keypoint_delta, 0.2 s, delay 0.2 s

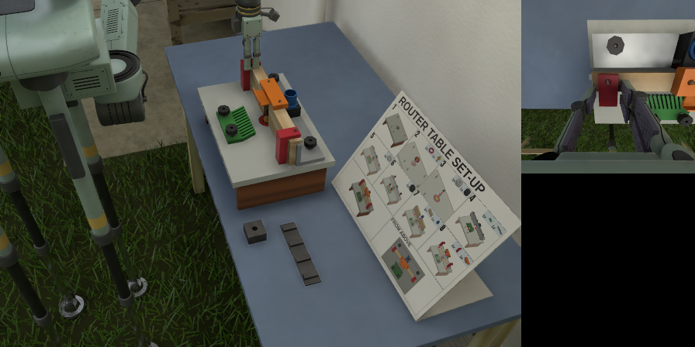R -29 805 1268, -1 100 0, 29 1 -96, 40. Base. Camera 1030, 0 71 70, 100 -1 0

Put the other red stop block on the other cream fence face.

R493470498 B500500500
